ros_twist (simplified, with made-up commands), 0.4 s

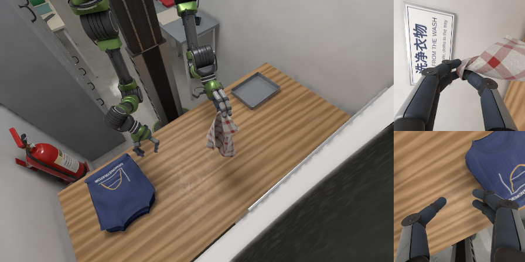R 524 -353 252, 31 -14 -94, -43 -90 -1, 49, tips 0 -33 145, 12 32 147, -12 32 147. L 719 -42 500, 96 -22 -17, -18 -2 -98, 0, tips 0 4 145, 12 -5 147, -12 -2 146. Base. Camera 1013 -329 1049, -46 25 -85, 58 81 -8

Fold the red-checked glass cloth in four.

right_twist: {linear: {x: 0.000, y: 0.000, z: 0.000}, angular: {x: 0.00, y: 0.00, z: 0.00}}
right_gripper: {position: 0.049}
right_thumb: {thumb_x: 0.000, thumb_y: 0.000, thumb_z: 0.000}
right_index: {index_x: 0.000, index_y: 0.000, index_z: 0.000}
right_middle: {middle_x: 0.000, middle_y: 0.000, middle_z: 0.000}
left_twist: {linear: {x: 0.000, y: 0.000, z: 0.000}, angular: {x: 0.00, y: 0.00, z: 0.00}}
left_gripper: {position: 0.000}
left_thumb: {thumb_x: 0.000, thumb_y: 0.000, thumb_z: 0.000}
left_index: {index_x: 0.000, index_y: 0.000, index_z: 0.000}
left_middle: {middle_x: 0.000, middle_y: 0.000, middle_z: 0.000}
cmd_vel: {linear: {x: 0.000, y: 0.000}, angular: {z: 0.000}}
